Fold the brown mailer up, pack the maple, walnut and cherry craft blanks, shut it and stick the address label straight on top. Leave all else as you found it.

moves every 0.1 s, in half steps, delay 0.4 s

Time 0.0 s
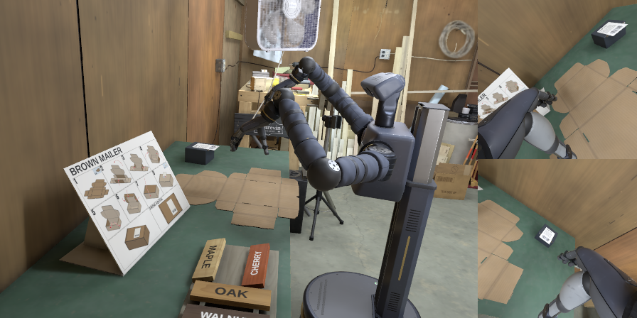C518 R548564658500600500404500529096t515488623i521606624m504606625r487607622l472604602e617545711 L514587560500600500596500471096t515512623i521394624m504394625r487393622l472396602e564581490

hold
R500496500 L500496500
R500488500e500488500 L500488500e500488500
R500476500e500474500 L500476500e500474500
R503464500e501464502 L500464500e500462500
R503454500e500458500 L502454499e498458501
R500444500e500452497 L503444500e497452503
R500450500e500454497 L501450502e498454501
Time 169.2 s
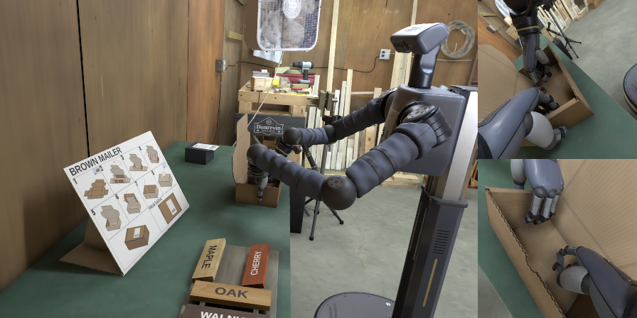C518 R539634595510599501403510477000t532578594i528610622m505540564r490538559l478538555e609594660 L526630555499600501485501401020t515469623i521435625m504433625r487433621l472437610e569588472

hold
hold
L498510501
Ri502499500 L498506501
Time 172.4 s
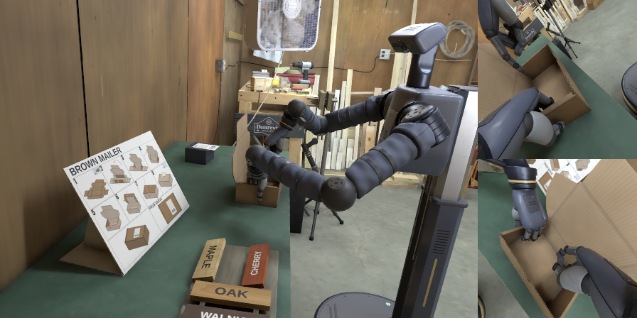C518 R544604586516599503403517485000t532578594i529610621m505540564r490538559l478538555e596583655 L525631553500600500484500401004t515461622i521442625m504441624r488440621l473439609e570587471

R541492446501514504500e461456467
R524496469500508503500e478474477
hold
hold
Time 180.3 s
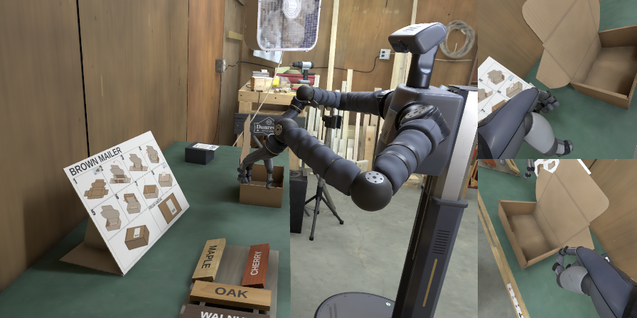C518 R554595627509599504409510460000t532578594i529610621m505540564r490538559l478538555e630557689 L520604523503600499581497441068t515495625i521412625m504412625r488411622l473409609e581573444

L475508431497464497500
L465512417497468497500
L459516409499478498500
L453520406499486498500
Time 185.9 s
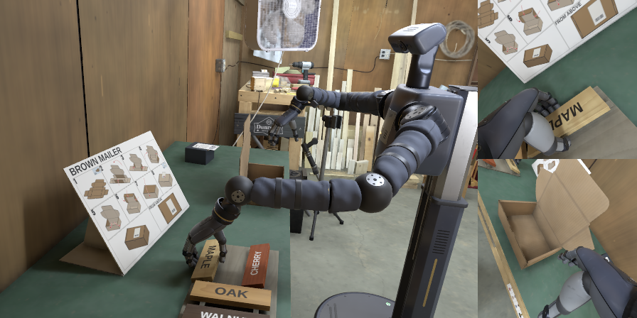C518 R554595627509599504409510460096t515488623i521606624m504606625r487607621l472604602e629557689 L486632455515599498598484487052t515488625i521422625m504421625r487421622l473419609e581575445

Lt502464491i499520496m500511498l500502500
Lt502465491i500520496l500503500
hold
hold
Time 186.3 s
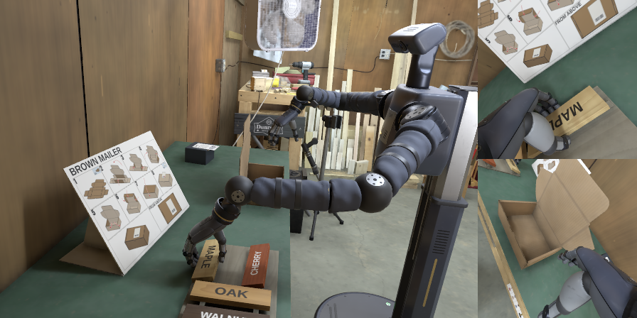C518 R554595627509599504409510460096t515488623i521606624m504606625r487607621l472604602e629557689 L486632455515599498598484487048t515486625i521422625m504422625r487422622l473425610e581575445

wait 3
L500494500
L500482500
L500464500
L500450500
L505438506
L514426519
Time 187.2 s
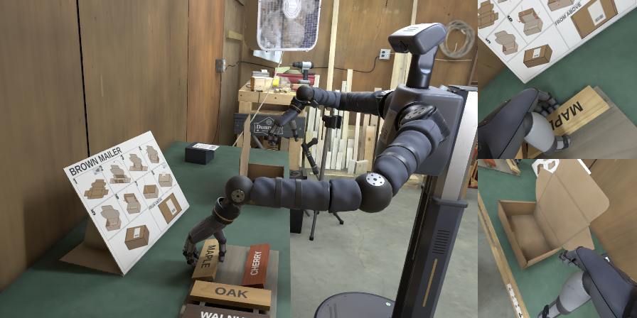C518 R554595627509599504409510460096t515488623i521606624m504606625r487607621l472604602e629557689 L486630455516599498598484487048t516486625i521422625m504422625r487422622l473426610e581574445

L525430539500500503500
L541446560501502504500e525480471
L552466576501502504500t500465491e531484471
L557476585501502504500
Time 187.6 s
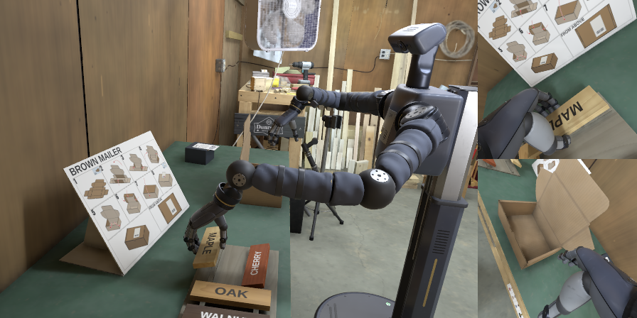C518 R554595627509599504409510460096t515488623i521606624m504606625r487607621l472604602e629557689 L487618457515599498598485487048t516486625i521422625m504422625r487422622l473426610e582570442

L560484588501502504500
L559486587503502503500
L557488588503504503500
L554488591501504504500
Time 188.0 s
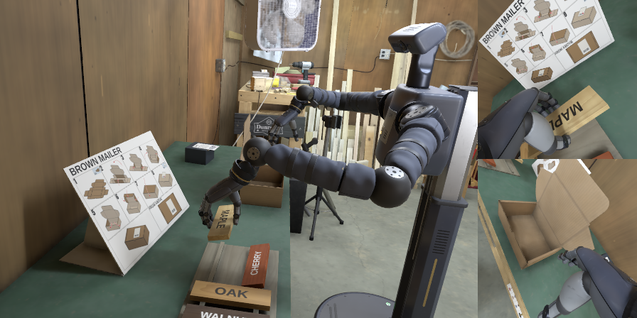C518 R554595627509599504409510460096t515488623i521606624m504606625r487607621l472604602e629557689 L497609473511599498598489486048t515486625i521423625m504422625r487422622l473426610e588567436

L551490593501502504500
L544490597502502506500
L535494599502502506500
L529496601501502504500
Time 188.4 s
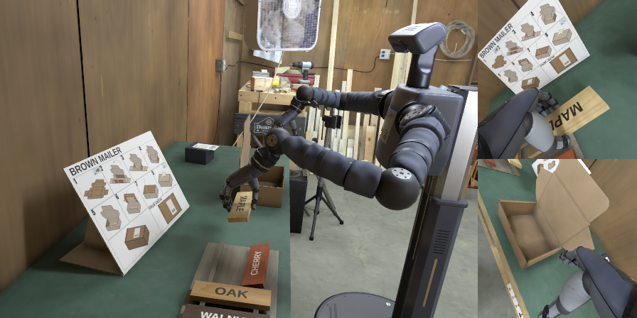C518 R554595627509599504409510460096t515488623i521606624m504606625r487607621l472604602e629557689 L510606492507600498598492484048t515486625i521423625m504422625r487422622l473426610e590568435

L525498603501502504500e452528555
L521500604501502507500e452526560
L521500604501500507500
L522500605502500506500
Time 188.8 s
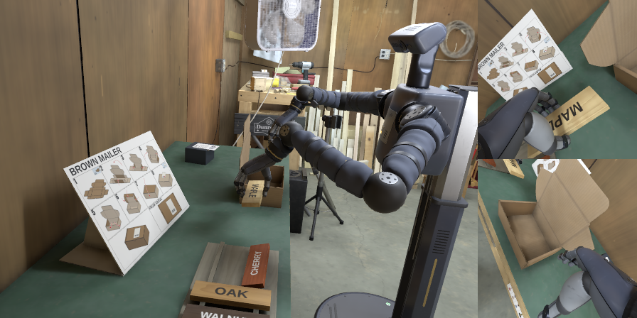C518 R554595627509599504409510460096t515488623i521606624m504606625r487607621l472604602e629557689 L518605513503600499598497483048t515486625i521423625m504422625r487422622l473426610e584574442

L522500605502502506500
L521500604501502507500
L521500604501502507500
L523500604501500507500e468512591
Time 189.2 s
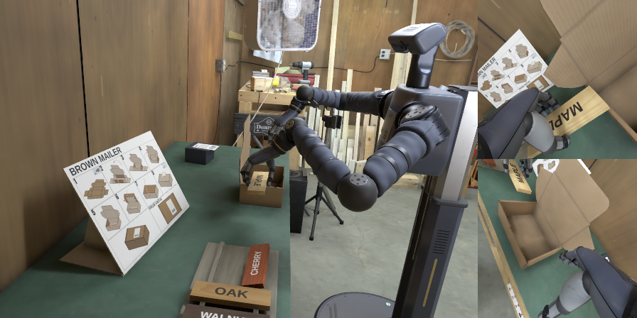C518 R554595627509599504409510460096t515488623i521606624m504606625r487607621l472604602e629557689 L522605535498600500598502482048t515486625i521423625m504422625r487422622l473426610e573580457

L522498602501500507500e472508593
L521498604502502506500e479508595
L520500596502502506500e485506590
L518500585501500507500e491502579
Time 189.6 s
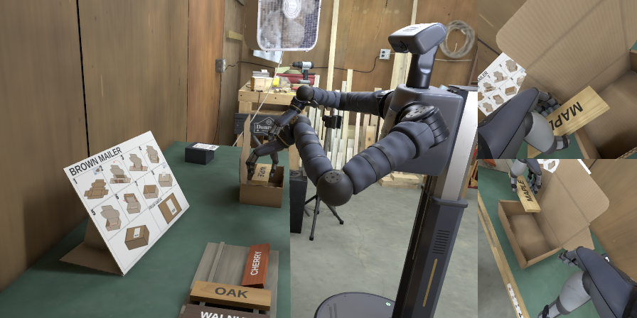C518 R554595627509599504409510460096t515488623i521606624m504606625r487607621l472604602e629557689 L527605561492600501598508481048t515486625i521423625m504422625r487422622l473426610e566584477

L514500559e496500556
L507498526
hold
hold
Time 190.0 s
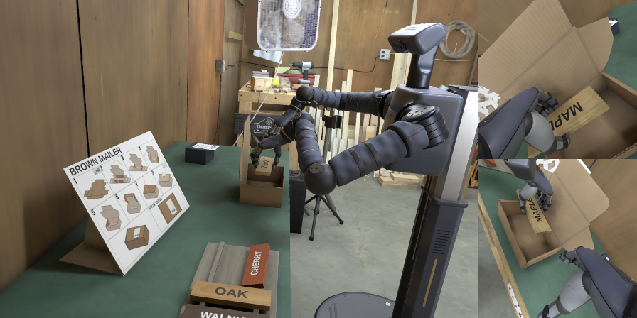C518 R554595627509599504409510460096t515488623i521606624m504606625r487607621l472604602e629557689 L531605579489599502597512481048t515486625i521423625m504422625r487422622l473426610e562586496

hold
hold
L510528499501494502500
L516560497501488502500
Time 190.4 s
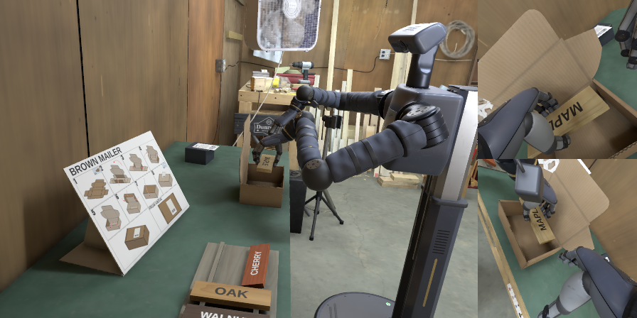C518 R554595627509599504409510460096t515488623i521606624m504606625r487607621l472604602e629557689 L531605582488599502597512481048t515486625i521423625m504422625r487422622l473426610e562585499

L513580497500490500500
L504584499
L502576499e518524490
L500560500e511516491
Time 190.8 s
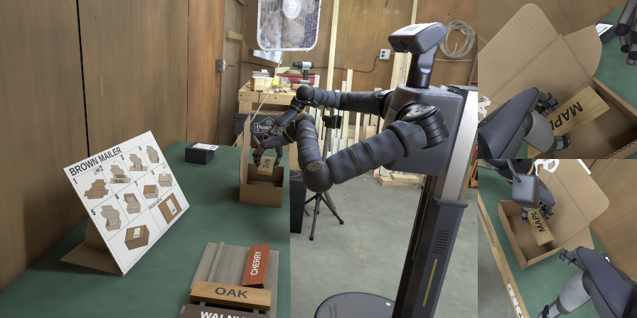C518 R554595627509599504409510460096t515488623i521606624m504606625r487607621l472604602e629557689 L533611582487599502598513485048t515486625i521423625m504422625r487422622l473426610e564589499

L500540500
L502528499
L502520499
L500518500
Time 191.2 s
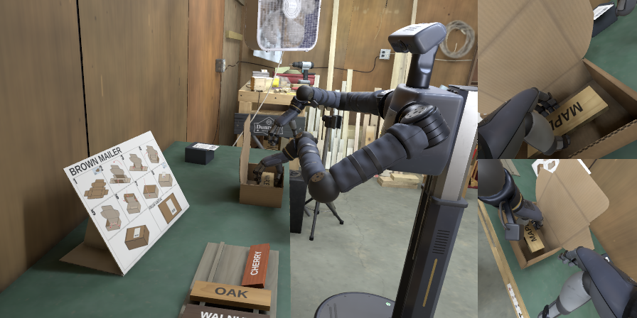C518 R554595627509599504409510460096t515488623i521606624m504606625r487607621l472604602e629557689 L533627582487599501598513487048t515486625i521423625m504422625r487422622l473426610e568595497

L500510500
hold
hold
Lt500473494i500515497m500508498r501504499
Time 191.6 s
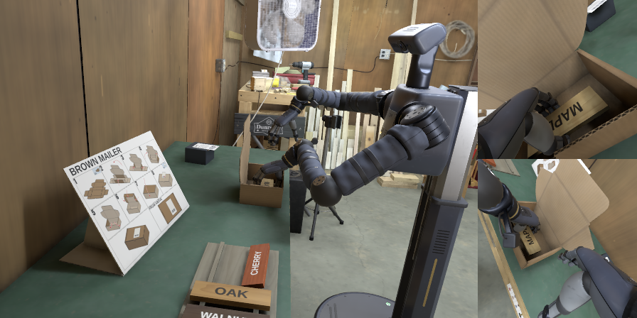C518 R554595627509599504409510460096t515488623i521606624m504606625r487607621l472604602e629557689 L533633582487599502598513487048t515486625i521423625m504422625r487422622l473426610e570597497

Lt500491499i500505500m500503500r500501500
L500502500t500501500i500499500m500499500r500499500l500499500
Lt500502500i500498500m500498500r500498500l500497500
Lt500503500i500497500m500497500r500497500l500496500
Lt500504500i500496500m500496500r500496500l500495500
Lt500512500i500490500m500490500r500491500l500487500
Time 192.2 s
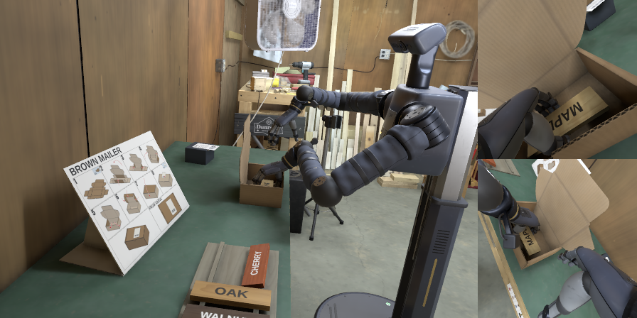C518 R554595627509599504409510460096t515488623i521606624m504606625r487607621l472604602e629557689 L534633582487599502598513487050t515486625i521422626m504422625r487421622l473426610e570597497

Li500492500m500493500r500493500l500488499
Lt500512500i500496500l500492499
Lt500508499
hold
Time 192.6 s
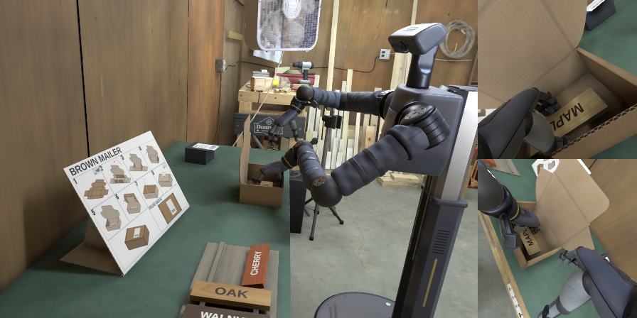C518 R554595627509599504409510460096t515488623i521606624m504606625r487607621l472604602e629557689 L533633582487599502598513487055t515487624i521417626m504417626r487417622l473421610e570597497

hold
L503500500l500499500
L503490500t501502500
L500474500t501500500
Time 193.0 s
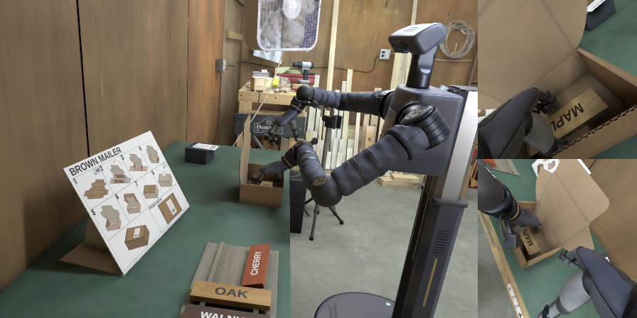C518 R554595627509599504409510460096t515488623i521606624m504606625r487607621l472604602e629557689 L533633582488599502598513487070t515497625i521411626m504412626r487412622l473411609e570597497

L500452500t500497500
L500436500t500496500
L500418500t500496501e477466510
L499406498e472458511
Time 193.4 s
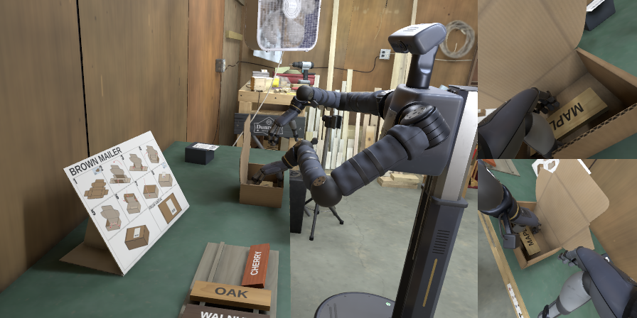C518 R554595627509599504409510460096t515488623i521606624m504606625r487607621l472604602e629557689 L534630582487599501598513487073t515500624i521411626m504412626r487412622l473411609e569596497

L498414486499496498500t500498500e475464505
L497432469500492497500
L490458440500486497500
L488480415500480494500
